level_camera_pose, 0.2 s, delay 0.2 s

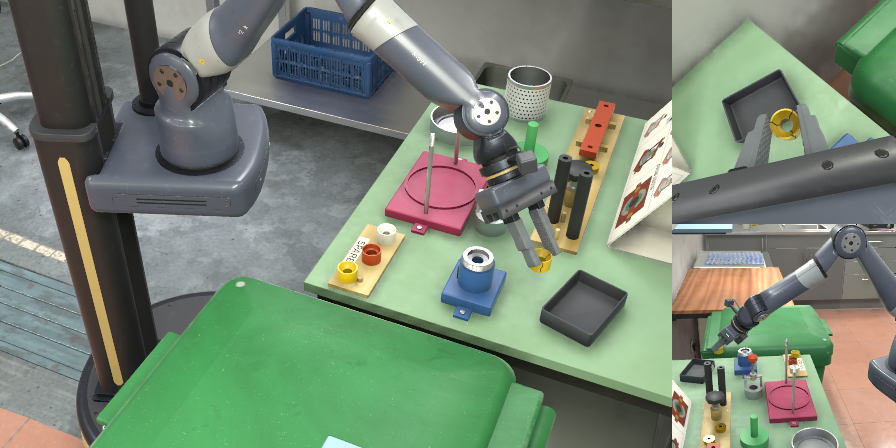R 304 814 938, 41 73 -55, -81 1 -59, 31. Base. Camera 1768, 0 63 78, 100 0 0
R576703484541573445419501441031 B500500500

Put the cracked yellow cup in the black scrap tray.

R593709479543572446421501438027
